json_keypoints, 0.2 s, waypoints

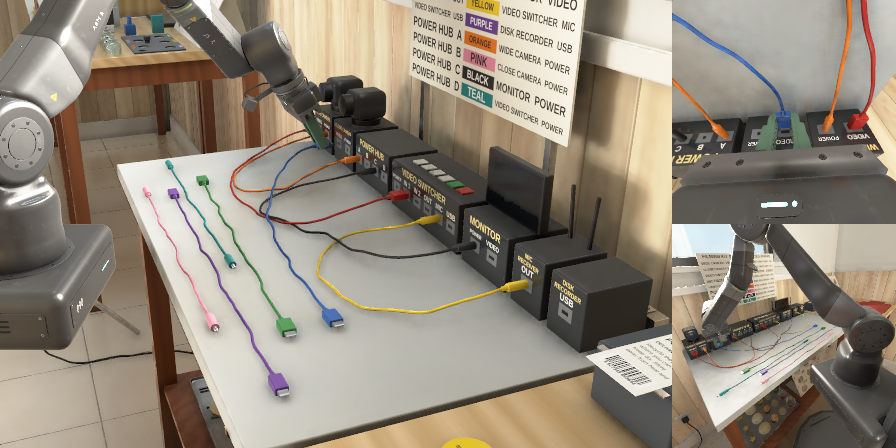R 495 495 51, 42 17 -89, -38 92 0, 19. Camera 549 -1052 534, -1 92 -40, 100 1 0
{"arm": {"points": [444.3, 474.2, 157.7, 502.3, 476.8, 50.9, 487.4, 512.7, 50.7]}}

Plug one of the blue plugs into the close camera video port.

{"arm": {"points": [452.7, 476.7, 157.8, 507.1, 487.8, 50.9, 499.3, 506.6, 50.8]}}
